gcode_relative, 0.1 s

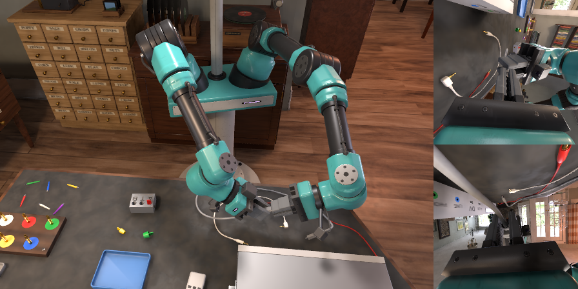R 783 -19 81, 29 77 -57, -95 30 -8, 14. L 791 18 96, -16 -91 -39, -20 -36 91, 4. Camera 1267 -226 805, -72 12 -68, 17 98 -1

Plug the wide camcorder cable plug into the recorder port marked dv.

T1 G91 G1 X0.2 Y0.2 Z0.0 A0.0 B0.0 C0.0 S0.0
T2 G91 G1 X0.0 Y0.0 Z0.0 A0.0 B0.0 C0.0 S20.2
